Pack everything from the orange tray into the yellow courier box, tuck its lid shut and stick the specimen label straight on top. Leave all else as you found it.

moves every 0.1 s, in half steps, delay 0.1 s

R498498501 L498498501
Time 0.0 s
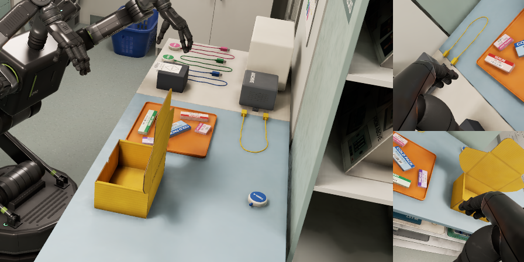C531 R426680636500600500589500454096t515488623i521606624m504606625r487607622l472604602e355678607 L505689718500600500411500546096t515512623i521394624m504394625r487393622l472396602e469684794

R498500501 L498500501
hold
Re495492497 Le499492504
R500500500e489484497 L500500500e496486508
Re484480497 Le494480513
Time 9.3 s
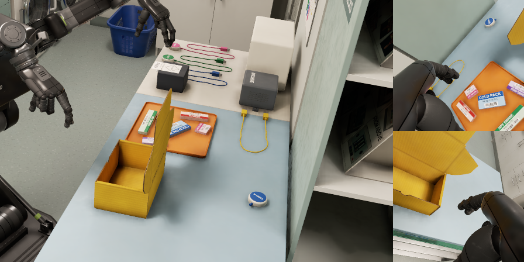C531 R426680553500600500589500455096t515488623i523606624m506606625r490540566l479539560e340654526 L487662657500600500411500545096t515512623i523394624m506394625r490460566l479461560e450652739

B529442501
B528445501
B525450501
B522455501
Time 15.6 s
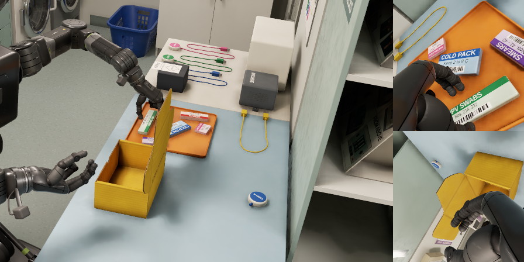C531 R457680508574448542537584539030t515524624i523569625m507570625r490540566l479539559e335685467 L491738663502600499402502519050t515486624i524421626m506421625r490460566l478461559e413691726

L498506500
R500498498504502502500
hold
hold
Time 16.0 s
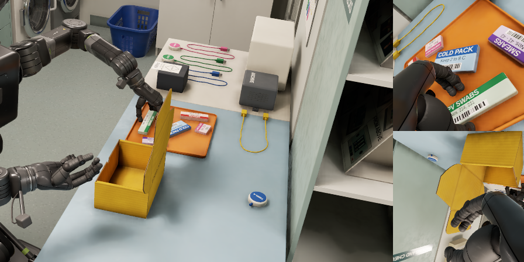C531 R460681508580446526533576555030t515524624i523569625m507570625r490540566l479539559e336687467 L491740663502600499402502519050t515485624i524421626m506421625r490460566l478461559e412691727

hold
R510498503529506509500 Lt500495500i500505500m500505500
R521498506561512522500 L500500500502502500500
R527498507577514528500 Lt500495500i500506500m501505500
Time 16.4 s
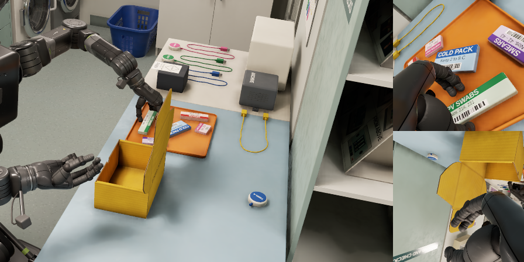C531 R461680508583447517532570563030t515524624i523569625m507570625r490540566l479539559e336687467 L490740663502600499402502519046t515485624i524423626m506423625r490460566l478461559e412691726

R527498505580514530500 L502500500500498498500t500495500i500506500m501505500
R524498503580514530500 Li500506500m500505500
R524496503580514532500 Lt500495500i500506500m500505500
R524494501580514532500 Lt500494500i500506500m500505500
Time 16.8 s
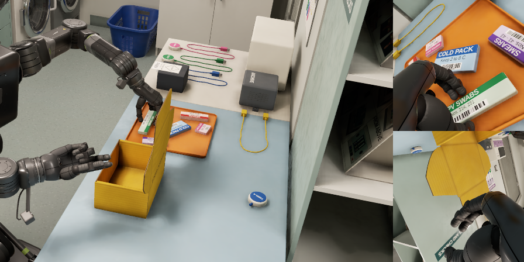C531 R466681508592465484529535589030t515524624i523569625m507570625r490540566l479539559e341690468 L490740663502600500402502518039t515484625i524431626m506430625r490460566l478461559e413691726

R524492503580514532500 Lt500494500i500506500m500505500
R522494502580514532500 Lt500493500i500506500m500505500
R520494500574514530500e531512505 Lt500492500m500505500
R514496499548508519500 Lt500496499i500501499m500505500
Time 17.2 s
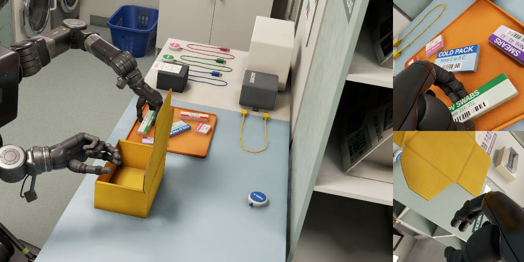C531 R471681507594501465535490593030t515524624i523569625m507570625r490540566l479539559e348691468 L490740663502600500402502518032t515483625i524437626m506435625r490460566l478461559e413691726

R506498499521504508500 Lt500494499i500503499m500501500
L500502500t501486497i499506498m500503498r500500499
Lt501479496i498509498m499506497r500500497l501500497
Lt502474494i498511497m499508496
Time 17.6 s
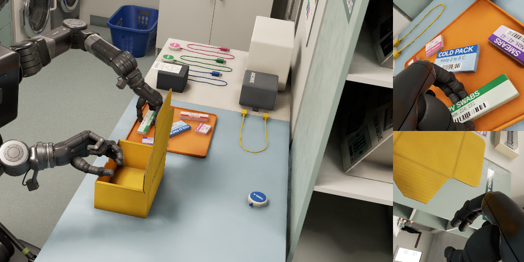C531 R472681507592512464538479590030t515524624i523569625m507570625r490540566l479539559e350693469 L490740663502600500402502518030t515483625i524438625m507437625r490460566l478460559e413691726

R504498500515502506500 L502488498t502476495r500500497
R512496499544508519500 L502466496r500500497l501500498
R518492498567514529500 L500444478r500500497l500500498
R518492496576516532500 L497436450i498512496r500500497l500500498
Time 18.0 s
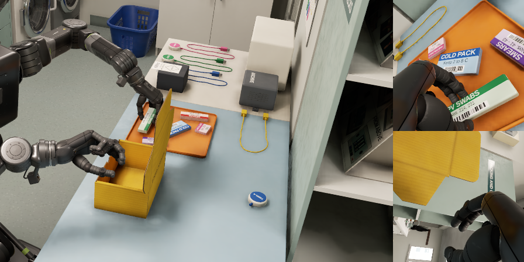C531 R474682507590526464543466584030t515524624i523569625m507570625r490540566l479539559e352693469 L491737662502600500402502518029t514481625i524438626m506437625r490460562l479460556e413691726

R515494494578516534500 L496438422m500509496r500500497l500500498
R515496492578516534500 L496442406
R513496493578518534500 L497444400r500499497l500499498
R513496493576518536500 L497446398
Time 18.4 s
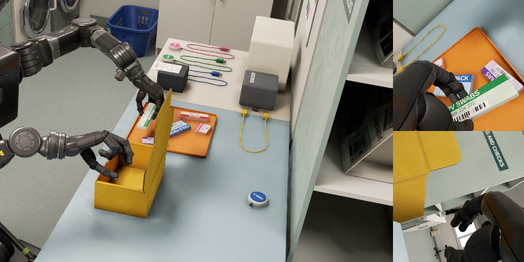C531 R477682507576562479562442553030t515524624i523569625m507570625r490540566l479539559e359692471 L490725647503600500402503518029t514481625i524438626m506437625r490460559l479460553e423687722

R511496493576518536500e521492506 L495448398e582446437
R509496493574518536500e527484509 L493452398r500499499l500499499
R507498493574520538500 L489458397
R505498493574518538500 L487468393
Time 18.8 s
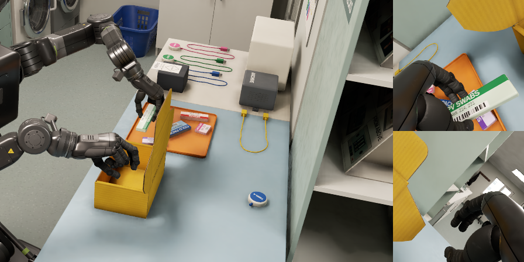C531 R479683507556582509582443513030t515524624i523569625m507570625r490540566l479539559e365690473 L490716627503600500402503518029t514481625i524438626m506437625r490459557l478459552e440677710

R505500493574518538500 L485478393r499499499
R505500491575518540500 L484484389
R503502494569516539500 L482492391e550460400
R501502494564514537500 L480496391
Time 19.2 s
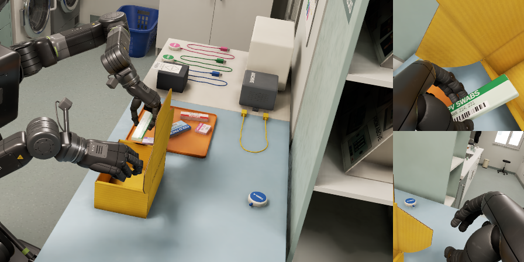C531 R479683507536581546593471479030t515524624i523569625m507570625r490540566l479539559e370689475 L488712606502600500402502518029t514481625i524438626m506437625r490458556l478458551e453668693

R500502496552510531500 L478500392
R500500498539506522500 L478500390
R498502500521504512500 L480500391e525482391
R498500500509502505500 L481500393e517484392
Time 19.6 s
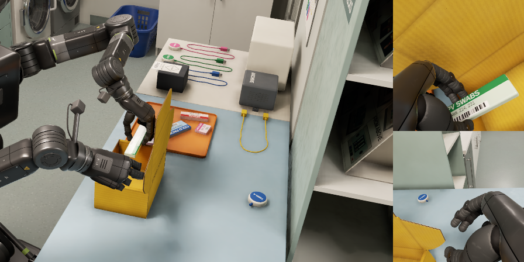C531 R480684507525568569595498468030t515524624i523569625m507570625r490540566l479539559e374689477 L484712584502600500402502518029t514481625i524438626m506437625r490458556l478458551e461662671

L482500405e509488398
L484500425e504492423
L491498455e501498452
L496500482
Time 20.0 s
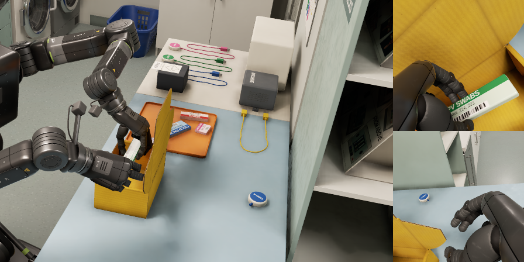C531 R479684507524567570595500467030t515524624i523569625m507570625r490540566l479539559e375689477 L481713567502600500402502518029t514481625i524438626m506437625r490458556l478458551e463659652

hold
hold
hold
hold
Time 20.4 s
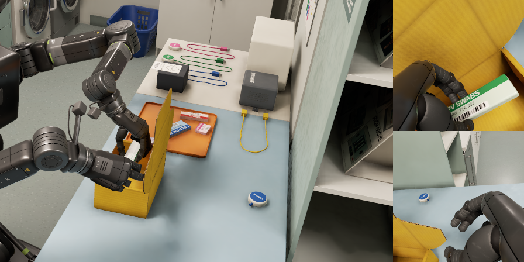C531 R479684507524567570595500467030t515524624i523569625m507570625r490540566l479539559e375690477 L481713565502600500402502518029t514481625i524438626m506437625r490458556l478458551e463659649

hold
L498498502
hold
L496498504
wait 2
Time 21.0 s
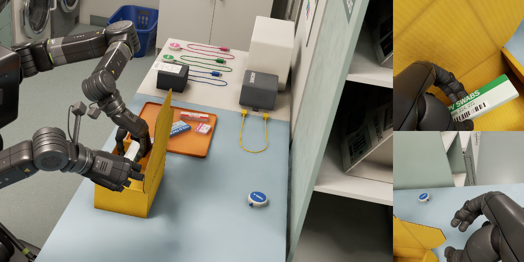C531 R479684507524567570594500467030t515524624i523569625m507570625r490540566l479539559e375690477 L481713566502600500402502518029t514481625i524438626m506437625r490458556l478458551e463660650

hold
L500526502
L500556502500502500500
L498588502
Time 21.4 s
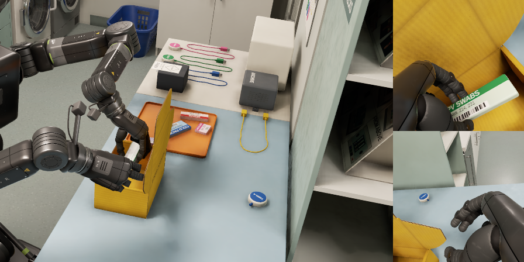C531 R479684507524567570595500467030t515524624i523569625m507570625r490540566l479539559e375689477 L481716566503600500402503519029t514481625i524438626m506437625r490458556l478458551e463660650

L498598502e511544491
L498594502
L498574502
L498554502
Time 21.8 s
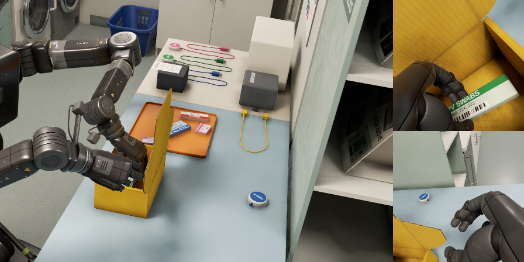C531 R479684507524567570595500467030t515524624i523569625m507570625r490540566l479539559e375689477 L481734566502600500402502519029t514481625i524438626m506437625r490458556l478458551e466668648

L498534502
L498516500
L498504502
L498500502500500502500
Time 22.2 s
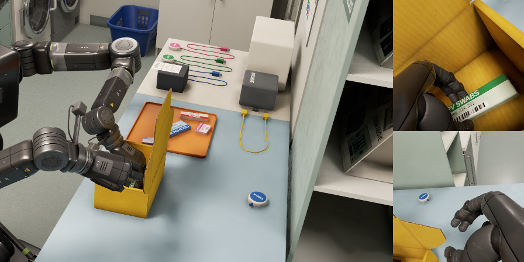C531 R479684507524567570595500467030t515524624i523569625m507570625r490540566l479539559e374689477 L481740566503600500402503519029t514481625i524438626m506437625r490458556l478458551e467673647

hold
hold
Lt504478495m499509497r500499500
L498500502500502500500t502488498i499506498m500504498
Lt499500500i500501500m501500500r500501500
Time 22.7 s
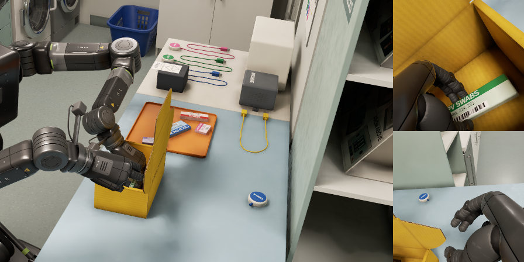C531 R479684507524567570594500467030t515524624i523569625m507570625r490540566l479539559e375689477 L481740566501600500402501519029t514481625i524438626m506437625r490458556l478458551e467674647

Lt500501500i500499500m500499500r500501500
Lt500501500i500498500m500499500
L498486502t500502500i500498500m500498500
L498460502t500503500i500497500m500497500
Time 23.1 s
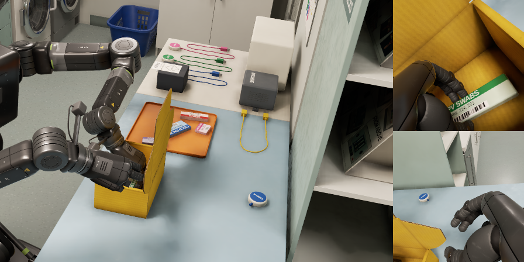C531 R479684507524567570595500467030t515524624i523569625m507570625r490540566l479539559e375689477 L481740566501600500402501520033t514483625i524436626m507435625r490459556l478458551e467674648

L498426502t500507500i500488500m500489500r500500503l500501501e492458503
L496400502500498498500t501510500i500483499m500484500r500501504l501502505
L495390511500500498500t501513500i500481499m500481500r500499505l500501504
L497394526500502500500t501515500i500482500m500482500r500501505
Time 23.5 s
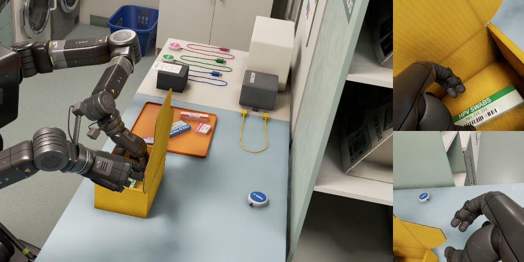C531 R479684507524567570595500467030t515524624i523569625m507570625r490540566l479539559e375690477 L481726566502600500402502520055t515491625i524422626m507422625r490459560l478460554e465667649

L502418556500504500500i500487500m500487500r500501504l500500502
L507454588500506500500t500504500r500501503e486486594
L510482610500508500500t500498500r500500502e482506617
L511494618500508502500r500500502l500500502e475516623
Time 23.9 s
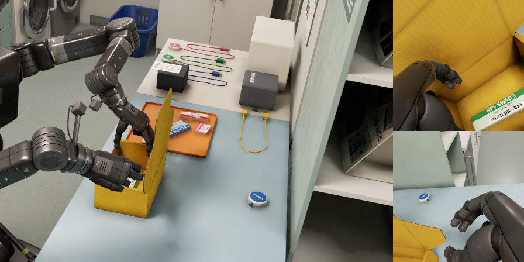C531 R479684507524567570595500467030t515524624i523569625m507570625r490540566l479539559e375689477 L481713578502600500403502523082t515503625i524406626m507406625r490460564l478460557e463661661

L511496618500508502500e467526624
L510494616500510500500e456528619
Re500494500 L510494616500510500500l501500501e446534618
L510496616502508500500
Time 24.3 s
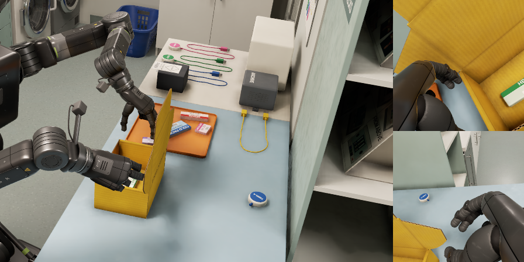C531 R479684507524567570595500467030t515524624i523569625m507570625r490540566l479539559e375689477 L484712601502600499404502529080t515501625i524406626m507406625r490460566l478460558e456665685

L512494613502508500500
L514500613500512500500l500501501
L524504610500514500500
L535514605500518500500
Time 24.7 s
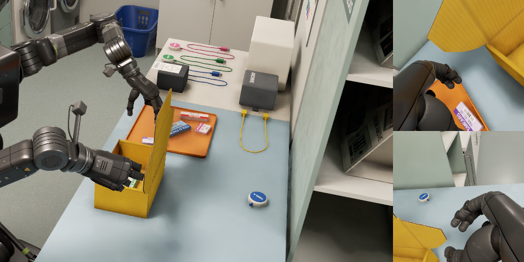C531 R479684507524567570595500467030t515524624i523569625m507570625r490540566l479539559e374689477 L486712623502600499407502535080t515501625i524406626m507406625r490460566l479461559e443674706

L549524597502524500500
L561534586500530500500
L572542573500534500500
L579546566500536500500
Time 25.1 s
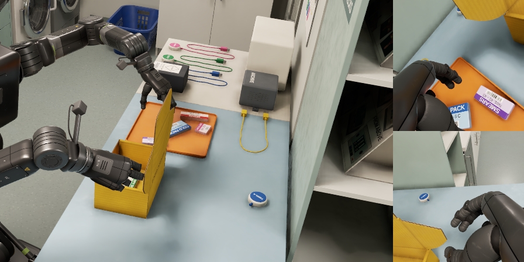C531 R479684507524567570594500467030t515524624i523569625m507570625r490540566l479539559e375689477 L497717642501600499414502551080t515501625i524406626m507406625r490460566l478461560e431682718

L579550560502536498500
L572554553502532498500
L557554540500526498500
L533548525500516498500
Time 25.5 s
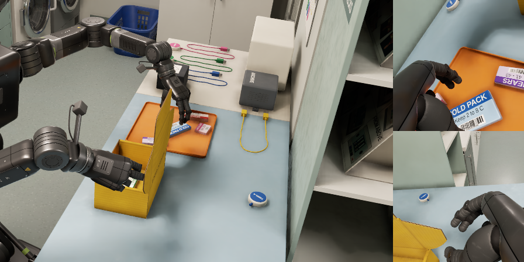C531 R480684507524567570594500467030t515524624i523569625m507570625r490540566l479539559e375689477 L512728653501600499428501569080t515501625i524406626m507406625r490460566l478461560e431684717

L511534511
hold
hold
L496498498
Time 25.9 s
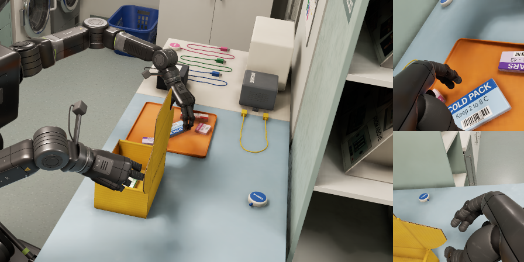C531 R480684507524567570595500467030t515524624i523569625m507570625r490540566l479539559e374689477 L515734655501600498431502572080t515501625i524406626m507406625r490460566l478461560e433684716

hold
L498500498t500499500i500502500m499503500
L496510496t500497500i500505500m499505500
L491522495m500505500
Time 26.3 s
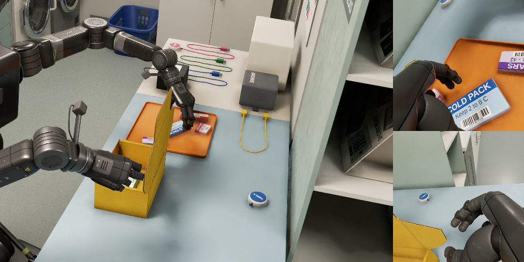C531 R480684507524567570595500467030t515524624i523569625m507570625r490540566l479539559e374689477 L515735655501600498431502572078t515500625i524407625m506407625r490460566l478461560e433684716

L492528497t500497500i500505500m500505500
L496524498t500497500i500505500m500505500
L498516500i500505500m500505500
Lt499497500i500505500m500505500
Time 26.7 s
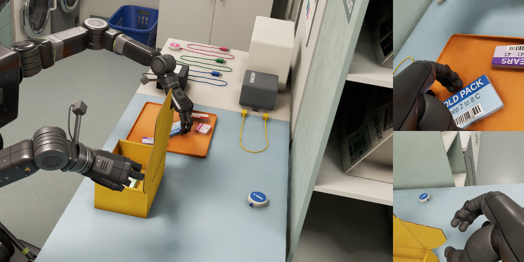C531 R480684507524567570595500467030t515524624i523569625m507570625r490540566l479539559e374689477 L514740655501600499431502572068t515496625i524414625m506414625r490460566l478461560e433685716

Lt499497500i500505500m500505500
Li500505500m500505500
Lt500497500i500505500m500505500
Lt500496500i500505500m500505500
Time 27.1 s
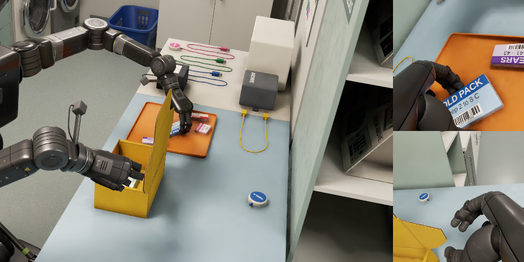C531 R479684507524567570595500467030t515524624i523569625m507570625r490540566l479539559e375689477 L514740655501600499431502572061t515496625i524420625m506420626r490460566l478461560e433685716

Li500505500m500505500
Li500505500m500505500
Lt499495500i500505500m500506500
Li500506500m500506500
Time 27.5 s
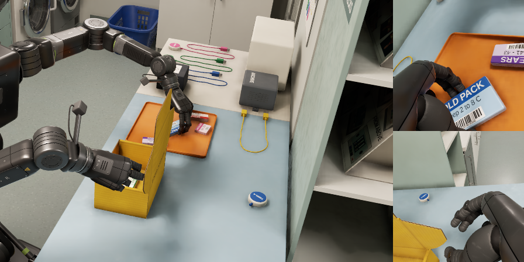C531 R480684507524567570595500467030t515524624i523569625m507570625r490540566l479539559e375689477 L514740655501600499431502572055t516495625i524425626m506425626r490460566l478461560e433685716

Lt500496500i500502499m500502499
Lt500489500i499504499m500504498r500499498l501499498
Lt501481499i499507498m500507497r500500497
L496484498t501479499i499508499m500508498r500500497l501500497
L495458494t501478498i499510498m500509497r500500497l501500497
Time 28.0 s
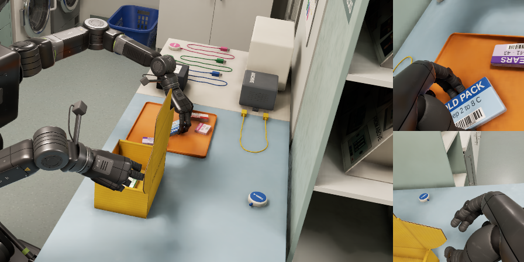C531 R480684507524567570595500467030t515524624i523569625m507570625r490540566l479539559e375689477 L514740655501600499431502572052t515494624i524427625m506427625r490459565l479460558e433685716

L483436476500494498500r500500497
L462430448500484498500t501480498m500510497r500500497l500500498
Re500502500 L444436424500476500500r500500497l500500498e502484498
L436438412500474500500
